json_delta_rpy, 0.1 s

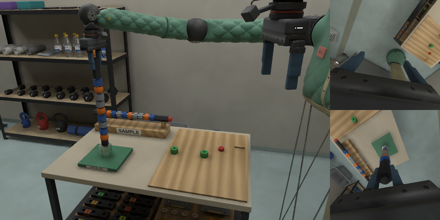R 1078 -178 1246, 0 0 -100, 57 82 0, 29. L 574 445 1343, 0 0 -100, 0 -100 0, 110. Base. Camera 861 1014 1503, -6 -93 -37, -100 7 -2

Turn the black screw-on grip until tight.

{"right": {"position": {"x": 0.3, "y": 0.0, "z": -1.0}, "rotation": {"roll": 0.0, "pitch": 0.1, "yaw": -10.9}, "grip": 0.15}}
